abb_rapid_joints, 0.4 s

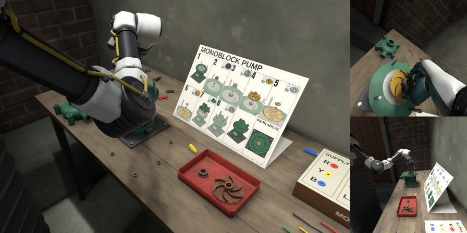R joints 16 38 96 55 -77 -26, 494 -380 199, 0 0 -100, 86 51 0, 9, tips 18 30 106, 18 64 108, 7 43 74, -10 41 66, -21 39 60. Torso joints 443. Base. Camera -315 -439 592, 82 -9 -57, -12 -99 -1
MoveAbsJ [15.5,37.6,95.8,54.8,-76.7,-26.0], vmax, fine, tool0;
g_MoveTo 9.1;
Set_thumb [17.6,29.6,106.4];
Set_index [17.8,64.2,107.6];
Set_middle [6.6,43.2,73.7];
Set_ring [-10.0,40.7,65.7];
Set_little [-21.0,39.0,59.7];
Set_torso [442.8];
Set_base [0.0,0.0,0.0];

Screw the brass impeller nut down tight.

MoveAbsJ [21.5,37.4,88.3,63.7,-84.3,-45.3], vmax, fine, tool0;
Set_thumb [17.4,29.6,106.0];
Set_index [17.9,64.1,107.6];
Set_middle [6.6,43.3,73.8];
Set_ring [-10.1,40.7,65.8];
Set_little [-20.7,39.1,59.7];
Set_base [0.0,0.1,0.0];
